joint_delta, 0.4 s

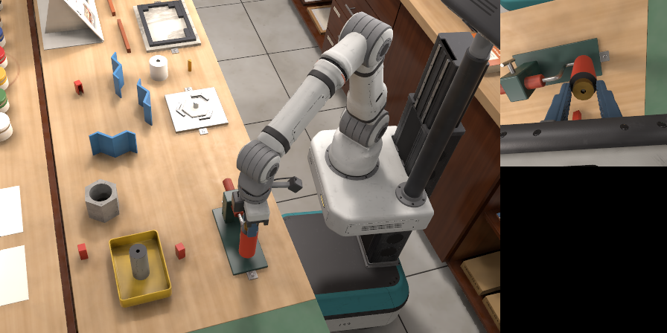R joints -42 17 95 0 68 39, 440 339 151, 0 0 -100, -5 100 0, 34. Torso joints 395. Camera 631 1062 1256, -15 -62 -77, -99 15 7

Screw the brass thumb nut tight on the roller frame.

R499500501500499440466
